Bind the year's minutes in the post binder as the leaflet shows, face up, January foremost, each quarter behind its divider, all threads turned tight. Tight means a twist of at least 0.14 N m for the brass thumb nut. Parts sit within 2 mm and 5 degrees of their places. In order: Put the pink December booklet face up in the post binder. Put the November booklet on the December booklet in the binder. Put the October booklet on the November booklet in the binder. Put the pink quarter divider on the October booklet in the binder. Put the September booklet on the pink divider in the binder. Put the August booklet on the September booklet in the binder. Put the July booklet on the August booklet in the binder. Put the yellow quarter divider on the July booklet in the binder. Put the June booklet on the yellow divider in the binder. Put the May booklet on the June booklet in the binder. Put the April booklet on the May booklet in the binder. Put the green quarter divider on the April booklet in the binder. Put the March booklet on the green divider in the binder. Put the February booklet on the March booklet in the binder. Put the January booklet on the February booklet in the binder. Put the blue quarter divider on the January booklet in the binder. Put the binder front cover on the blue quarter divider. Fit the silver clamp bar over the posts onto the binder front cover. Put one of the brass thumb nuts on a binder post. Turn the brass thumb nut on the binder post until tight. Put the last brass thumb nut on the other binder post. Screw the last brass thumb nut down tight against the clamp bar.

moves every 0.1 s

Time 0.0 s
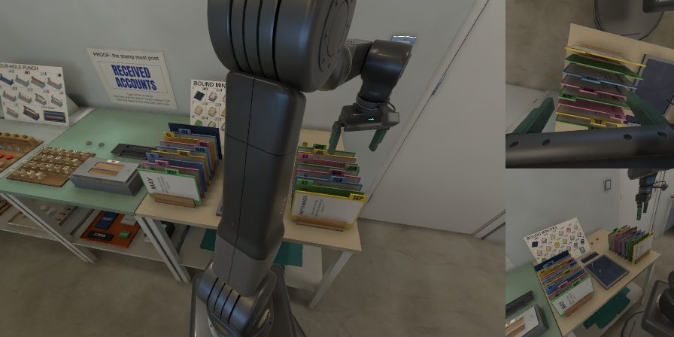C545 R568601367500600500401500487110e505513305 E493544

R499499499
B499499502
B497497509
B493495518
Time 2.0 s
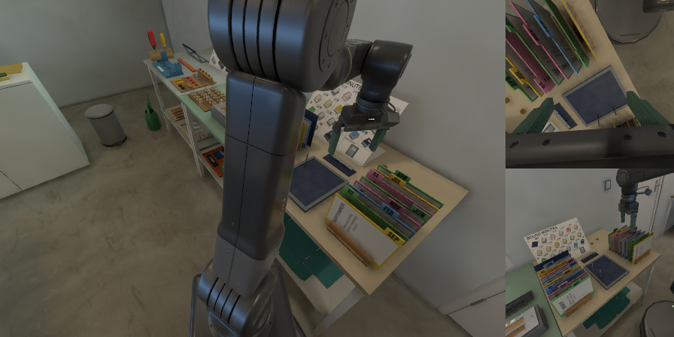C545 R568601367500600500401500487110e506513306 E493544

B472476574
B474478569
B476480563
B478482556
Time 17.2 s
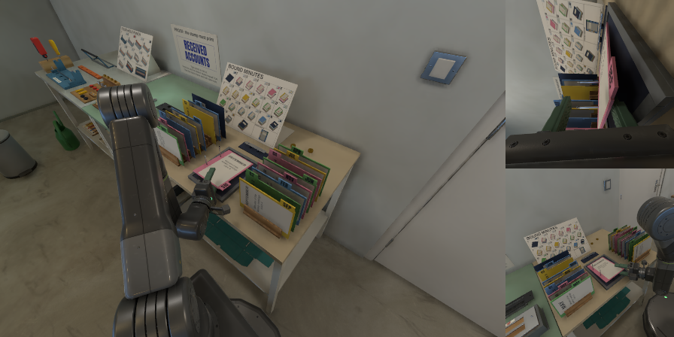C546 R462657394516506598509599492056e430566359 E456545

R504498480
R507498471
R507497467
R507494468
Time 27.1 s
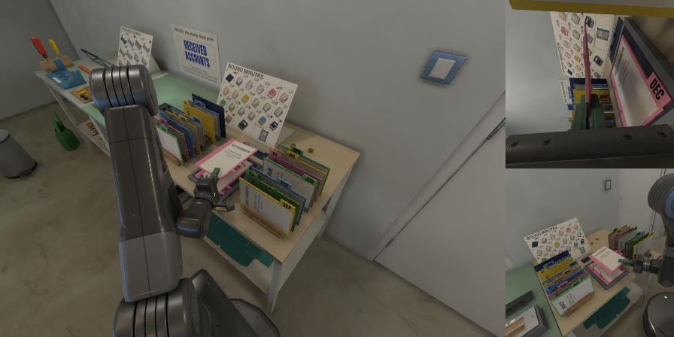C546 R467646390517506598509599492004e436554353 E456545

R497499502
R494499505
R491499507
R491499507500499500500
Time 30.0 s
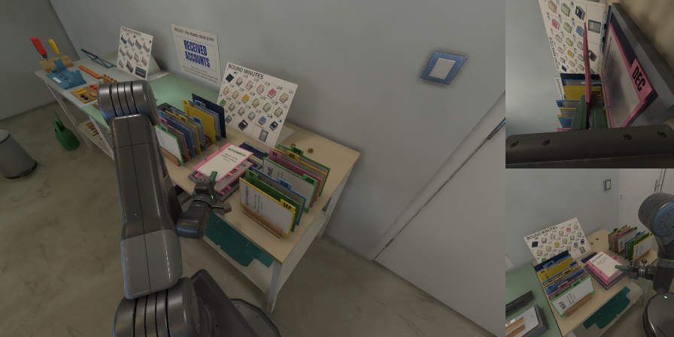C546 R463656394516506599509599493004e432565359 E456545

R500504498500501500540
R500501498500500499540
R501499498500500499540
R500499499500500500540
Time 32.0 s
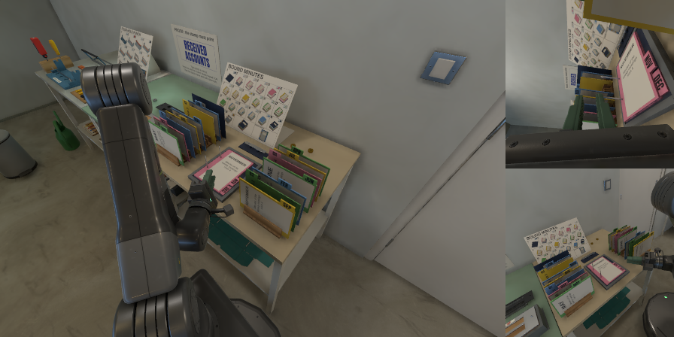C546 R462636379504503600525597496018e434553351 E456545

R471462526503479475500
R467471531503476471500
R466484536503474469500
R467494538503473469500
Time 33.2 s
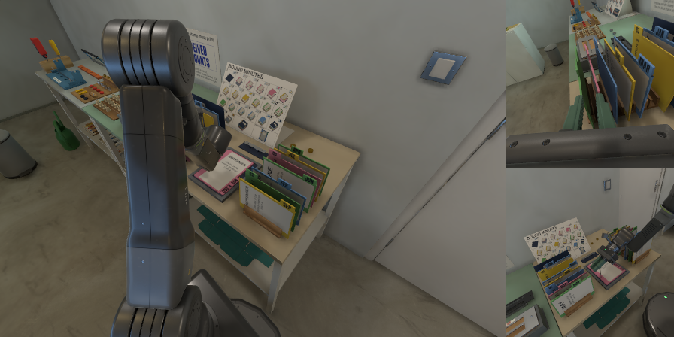C546 R432631420432543560569511571018e463531334 E456545

R506517509501488486500
R505515505500493492500
R503511502500497496500
R502506501
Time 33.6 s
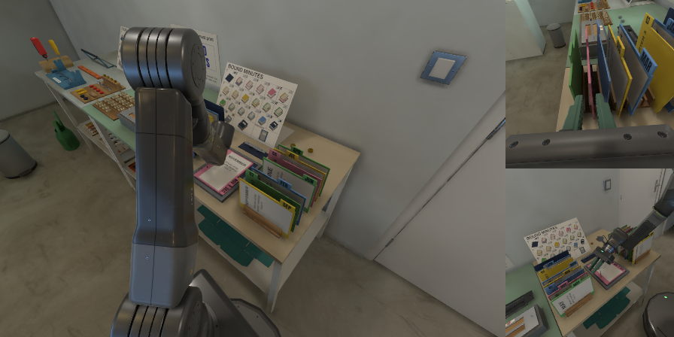C546 R434637423432550554563503577018e466535337 E456545

hold
R500500499
hold
hold
R494503503
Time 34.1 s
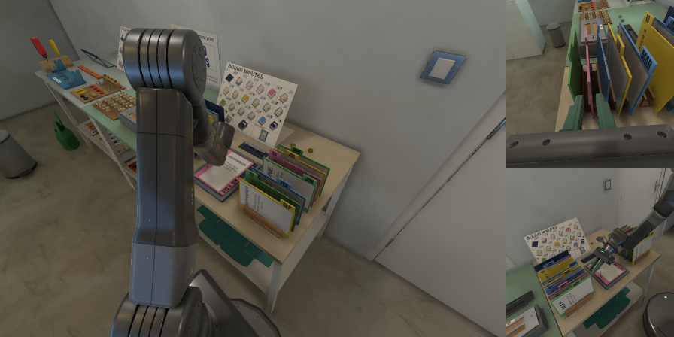C546 R434637423432550554563503577018e466535338 E456545

R488508509
R481513514
R479515516
R481512513
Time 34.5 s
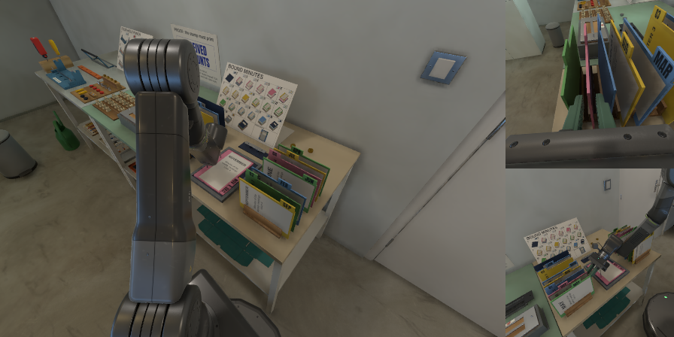C546 R426643429432550553563504577018e462540344 E456545

R487508509500500500482
R494503503
R498501500
hold
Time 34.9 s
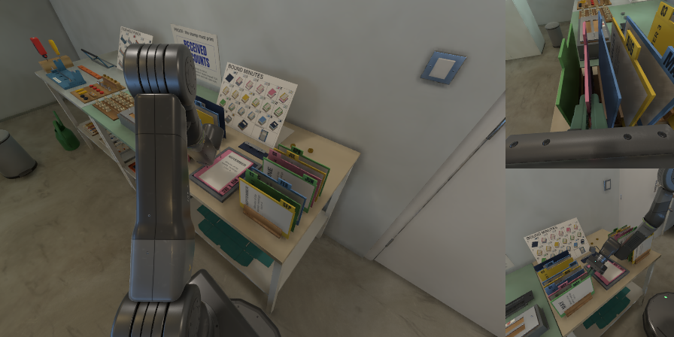C546 R424645431432550553563503577004e459542346 E456545

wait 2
R500498498
R500494499
R500485499
R501467499
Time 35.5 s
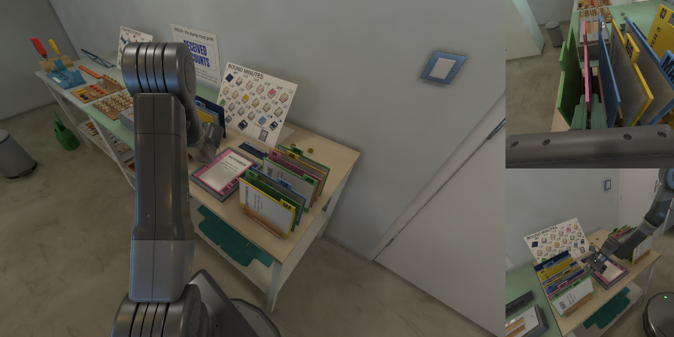C546 R424643431432551553563503577004e460541344 E456545

R501451499
R501439500
R502435501
R503434501
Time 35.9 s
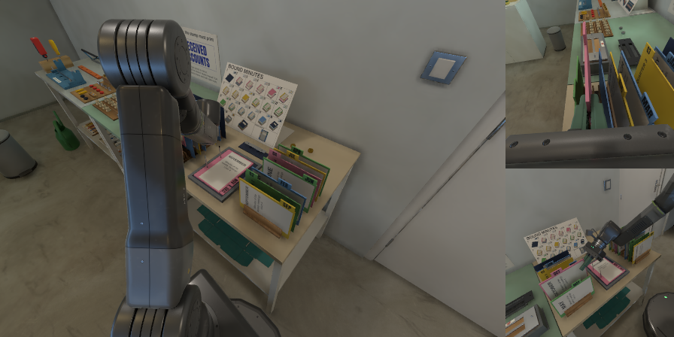C546 R424620432432551553563504577004e461530332 E456545

R503436499501500501500
R506447496501501502500
R510461492500503505500
R515481487500507509500
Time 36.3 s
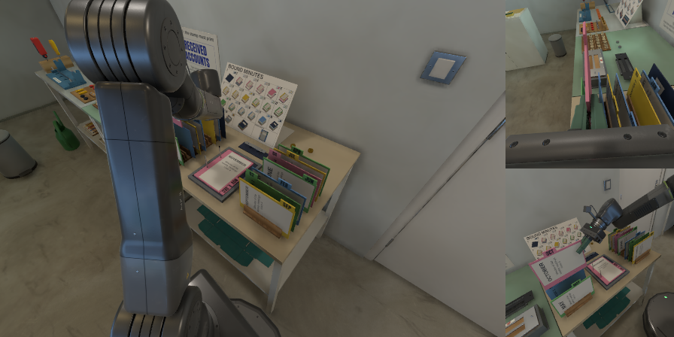C546 R427597430432549555565505576004e463523320 E456545

R519497481499511514500
R523506475498516520500
R526509472498520525500
R526509470498523528500
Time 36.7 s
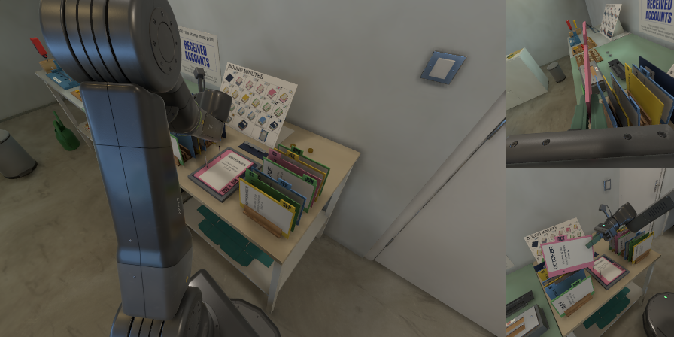C546 R436598421434531569575527560004e463520314 E456545

R525510470497525530500
R524509470496526530500
R522509472496527530500
R521513474497527531500
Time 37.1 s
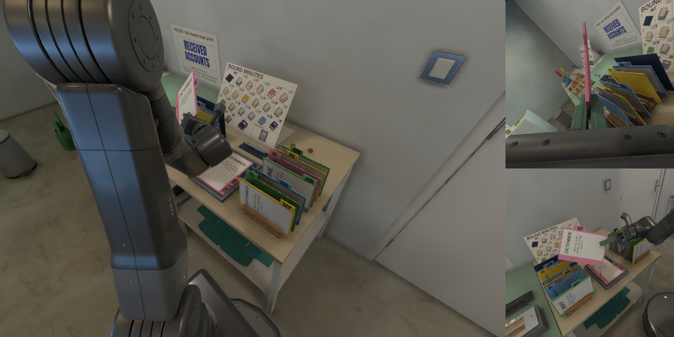C546 R447602409456510589572563528004e459518311 E456545

R520519475498526531500
R520527477497526531500
R519533479497525531500
R519536480498523528500
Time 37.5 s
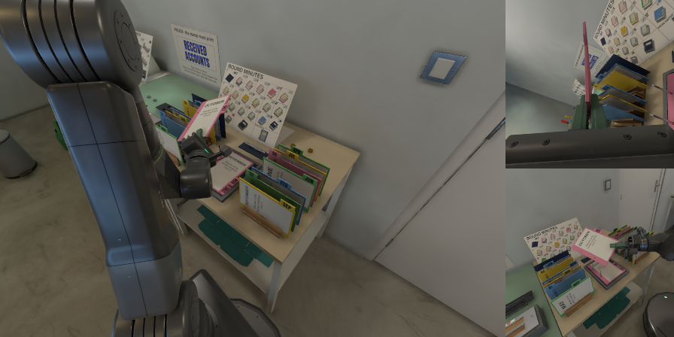C546 R457613399490502600542591502004e450523319 E456545

R519538481498521525500
R517538482498516520500
R515539484499512514500
R513540488500507508500
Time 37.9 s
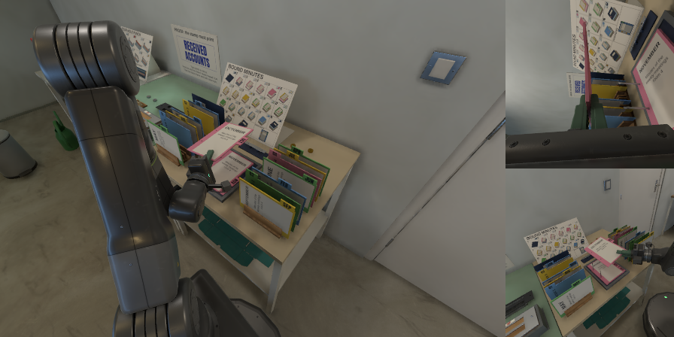C546 R464629391514506599513599493004e440534335 E456545

R509539492500503504500
R506534495
R503526496
R501516498
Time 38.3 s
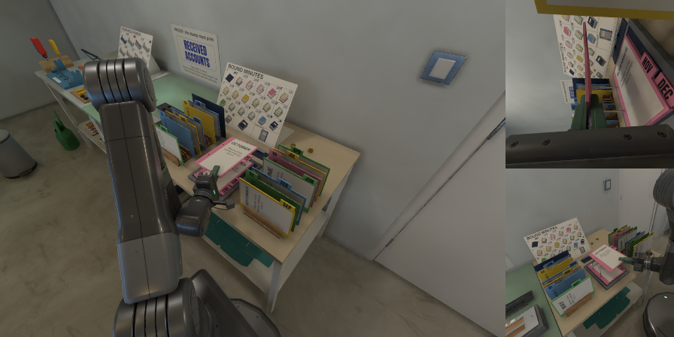C546 R467644389517506598509599492004e437551351 E456545

R500507499
hold
hold
hold
R498500500
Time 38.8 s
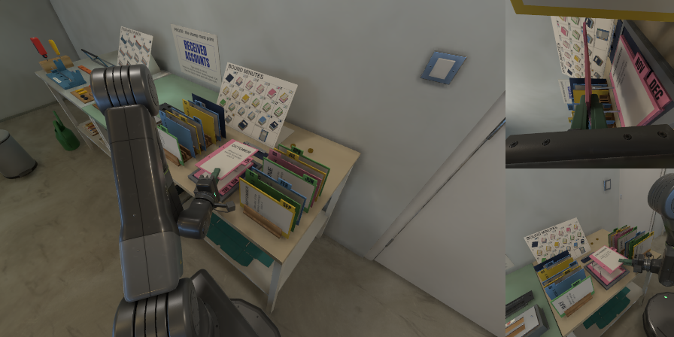C546 R467646389517506598509599492004e436554353 E456545

R496500503
R493499506
R491498508
R490499509
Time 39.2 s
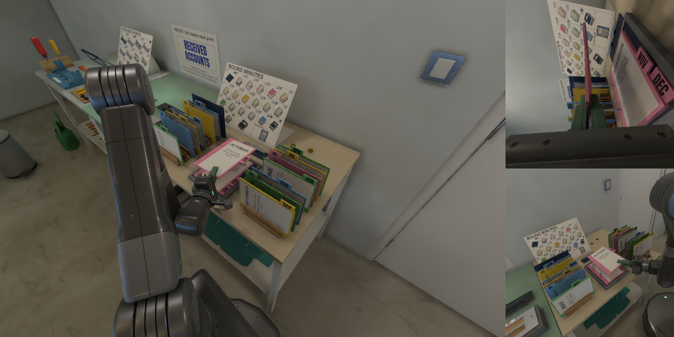C546 R465646392517506598509599492004e434553352 E456545

R491500508501499500500
R495501504
R498503501
R500504499
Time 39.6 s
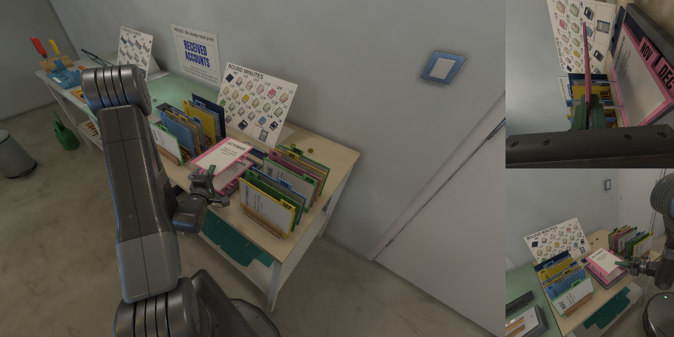C546 R462647394516506599509599492004e433554352 E456545

R500505499
R500505499
R500504499
R500502499
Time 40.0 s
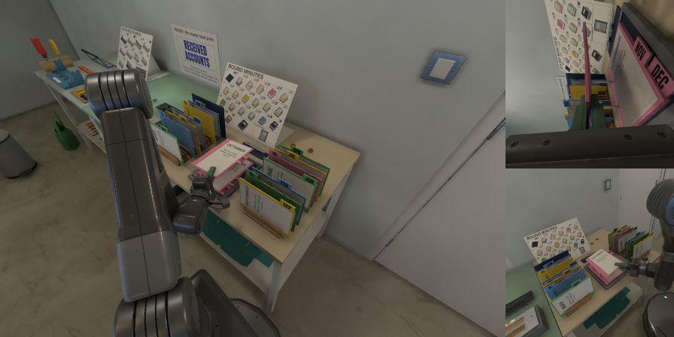C546 R462649394516506599509599493004e432557354 E456545

R500501499
hold
hold
hold
R500503499
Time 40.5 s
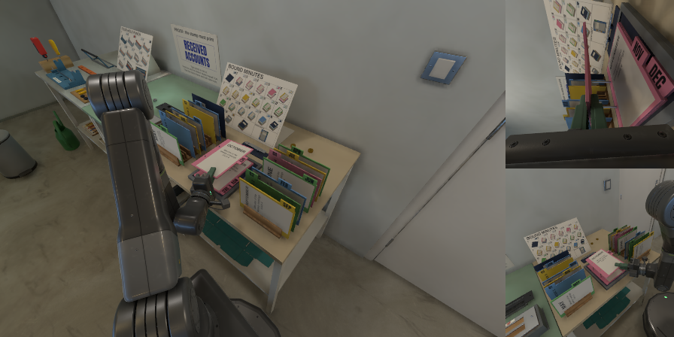C546 R462650394516506599509599492004e432557354 E456545

R500507498
R500511499
R500514499
R500513499
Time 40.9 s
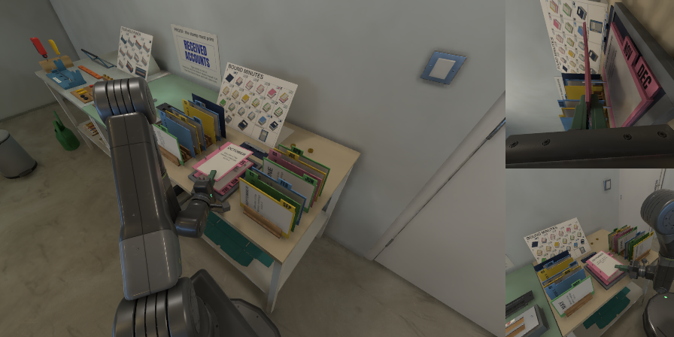C546 R462655394516506599509599493004e431563358 E456545

R500509499500500500540
R500504499500500500540
R500501498500500500540
R500499498500500500540
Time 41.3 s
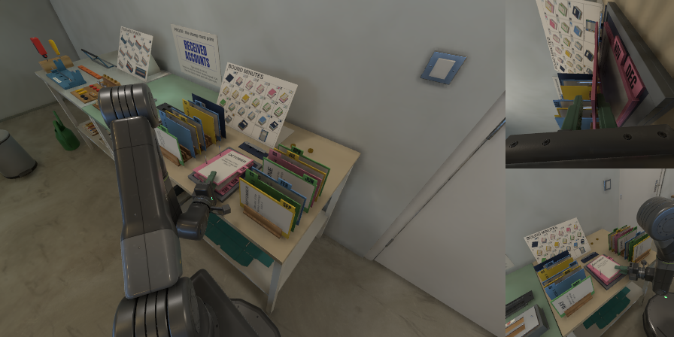C546 R462658394516506599509599492021e430566360 E456545

R500499499500500500520
hold
R500499498
R501498494
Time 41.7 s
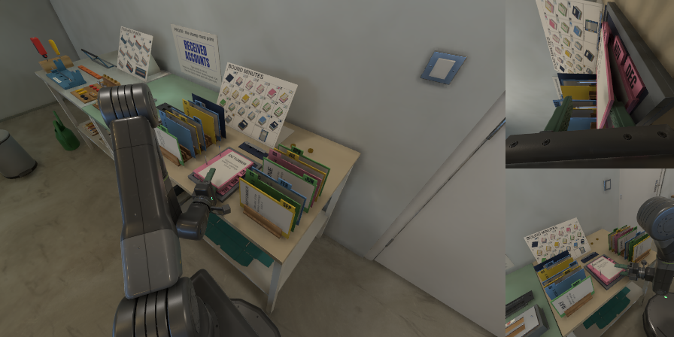C546 R462658394516506598509599492052e430566359 E456545

R502498489
R505498480
R506498471
R507497467
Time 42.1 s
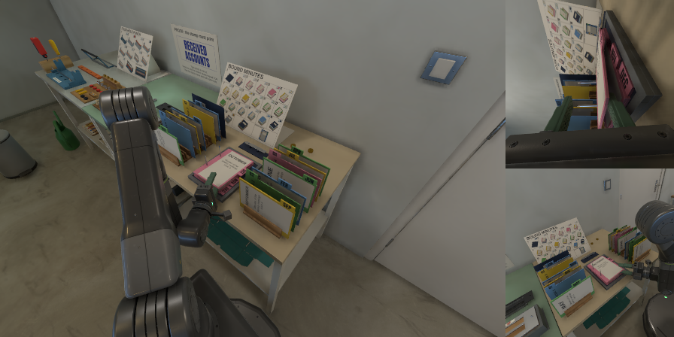C546 R464657387516507598509599492052e429569361 E456545

R507494468
R506481475
R503465484501500499467
R502451492501498497500
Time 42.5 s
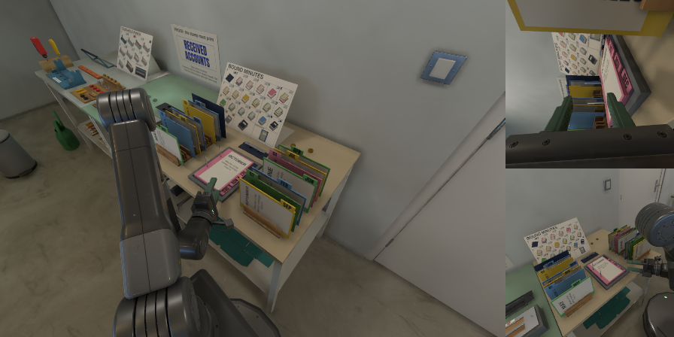C546 R466649376516506599510599492052e428567359 E456545

R502443498501496496500
R505440503501494493500
R509441507501492490500
R514443510501490488500
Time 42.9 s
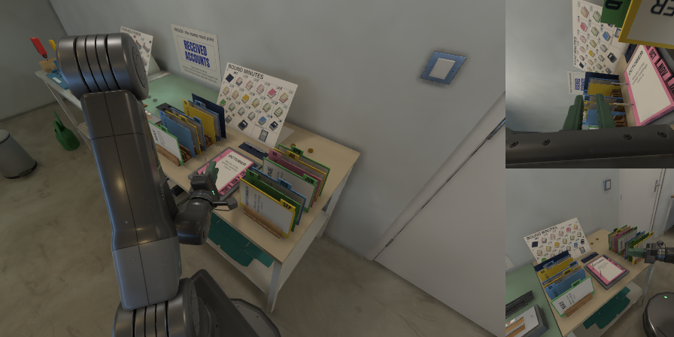C546 R468625378508504600520598494019e444533334 E456545

R521448512502487485500
R529455512502485482500
R535470509502485481500
R536483506502485482500
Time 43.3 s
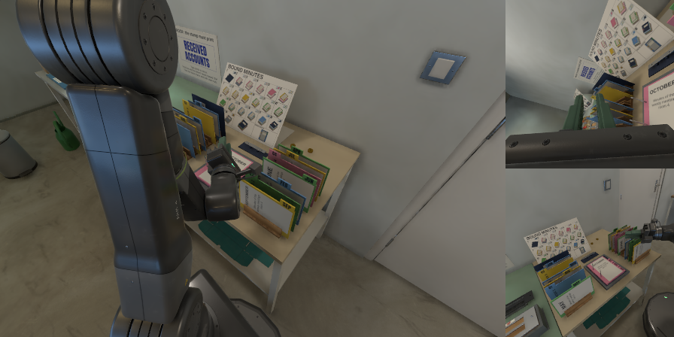C546 R480606383489501599544590503019e467517309 E456545

R539494504502485483500
R543498501502485482500
R548500499502484481500
R555501498502481478500
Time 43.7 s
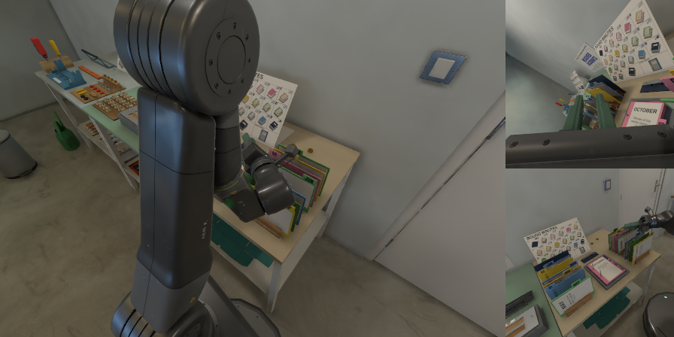C546 R498605384468505595564575518019e487520305 E456545

R562502496502479475500
R567503494502477473500
R567504490502477472500
R563505484503477472500
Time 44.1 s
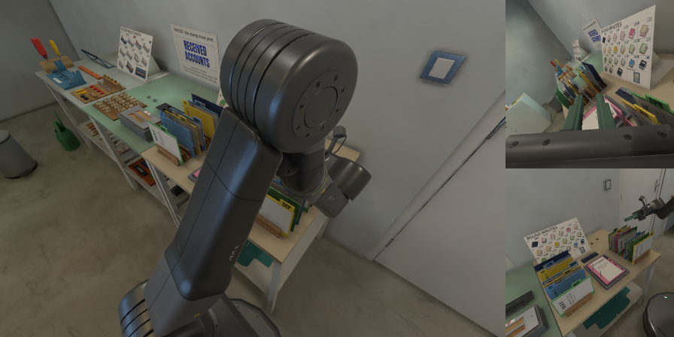C546 R526606382444519581578546543019e509527300 E456545

R557505478503477473500
R550505472502478474500
R543509469502481477500
R534519471502485481500
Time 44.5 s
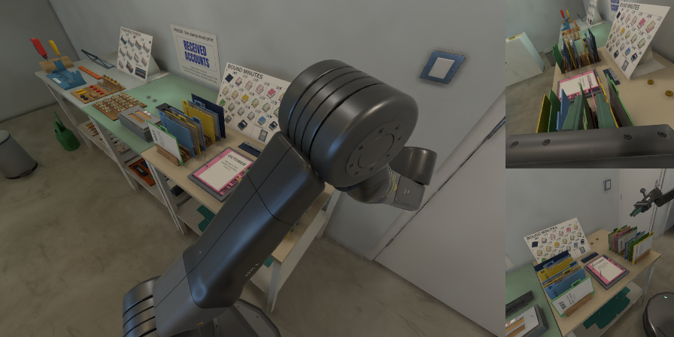C546 R548609371432540562571515568019e522535297 E456545

R526531476501489486500
R516540484500492491500
R509543491500495494500
R503543497
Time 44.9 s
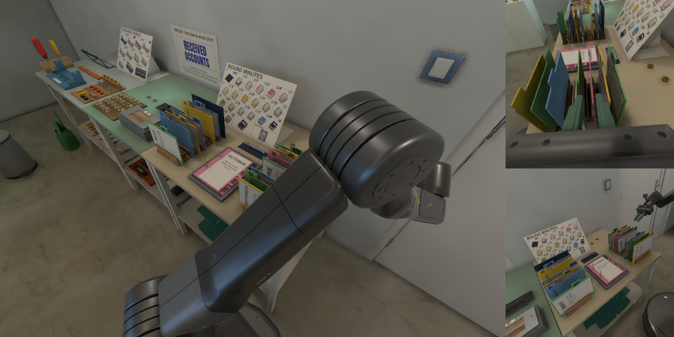C546 R557625363432549554563504577019e531543296 E456545

R500539499
R498527500
R498514500
R498505500
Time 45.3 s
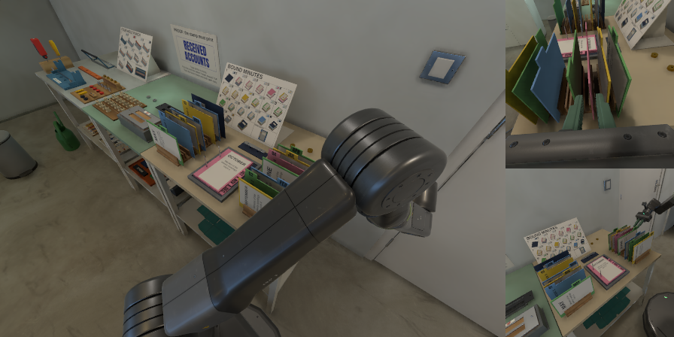C546 R557637363432550553563503577019e536549297 E456545

hold
R499500500
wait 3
R498499501
hold
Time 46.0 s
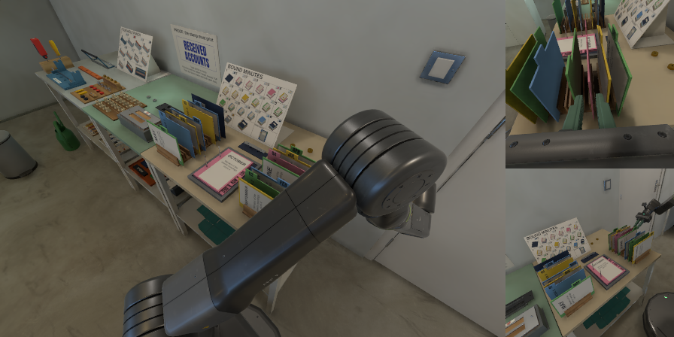C546 R557637363432550553563504577019e536549298 E456545

hold
R498499500
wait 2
R495503503
R489507507
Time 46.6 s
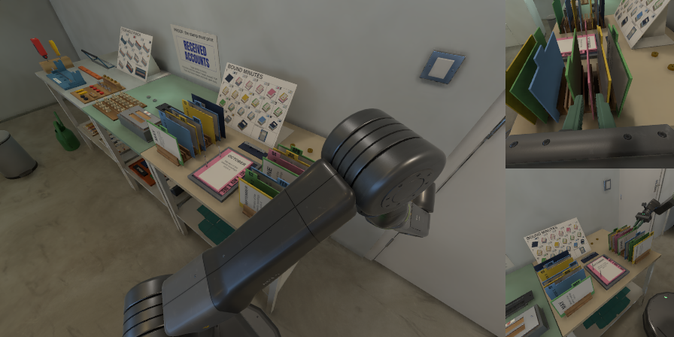C546 R556638364432550554563503577019e536549298 E456545

R482511513
R478514517
R479514515
R484510511500500500482
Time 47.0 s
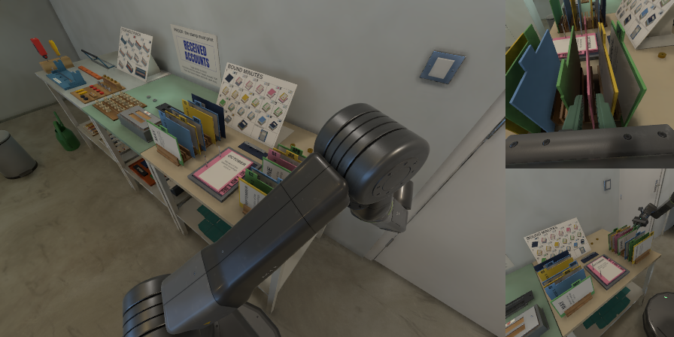C546 R549643369432550553563504577019e535549303 E456545

R491505506
hold
hold
hold
